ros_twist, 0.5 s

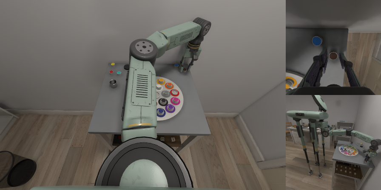R 826 -261 829, 0 0 -100, 0 -100 0, 36. Base. Head 1 53. Camera 230 1 1324, 60 1 -80, 2 -100 0

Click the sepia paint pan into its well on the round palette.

twist: {linear: {x: 0.000, y: 0.000, z: -0.004}, angular: {x: 0.00, y: 0.00, z: 0.00}}
gripper: {position: 0.000}
cmd_vel: {linear: {x: 0.000, y: 0.000}, angular: {z: 0.000}}
head: {pan: 0.00, tilt: 0.00}
